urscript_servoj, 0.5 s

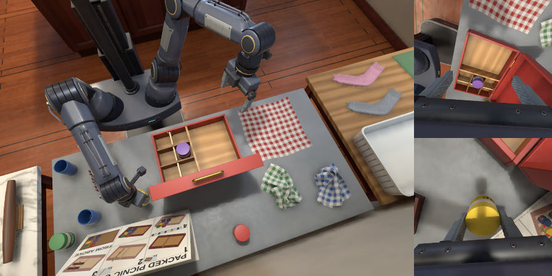R joints -39 56 -35 66 10 70 57, 567 -41 871, 0 0 -100, 71 71 0, 57. L joints -1 5 -22 68 -5 102 -98, 380 406 1112, 6 -20 -98, 96 26 0, 110. Torso joints 409. Base. Camera 745 204 1730, -37 10 -93, 30 95 -2
servoj([-0.6770, 0.9700, -0.6150, 1.1443, 0.1741, 1.2297, 0.9893]) # right
rq_move(122) # right
servoj([-0.0089, 0.0803, -0.3842, 1.1806, -0.0864, 1.7748, -1.7113]) # left
rq_move(0) # left
set_torso([0.409])
set_base([0.000, 0.000, 0.0000])

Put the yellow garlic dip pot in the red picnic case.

servoj([-0.6895, 0.9342, -0.6211, 1.0827, 0.1598, 1.3255, 1.0009]) # right
rq_move(141) # right
set_base([0.000, 0.000, -0.0004])
